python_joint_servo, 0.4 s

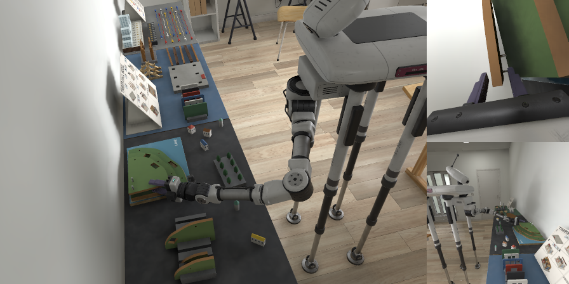R joints -78 79 108 97 -79 12 92, 880 146 74, 92 -39 -8, -8 2 -100, 39. Torso joints 598. Base. Camera 637 1021 1084, -2 -74 -68, -99 10 -8
arm.servo_j([-1.358, 1.385, 1.890, 1.702, -1.371, 0.207, 1.597])
arm.gripper.move(0.039)
torso.move(0.598)
base.move(0.000, 0.000, 0.000)

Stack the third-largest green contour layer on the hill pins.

arm.servo_j([-1.434, 1.366, 1.884, 1.758, -1.263, 0.183, 1.525])
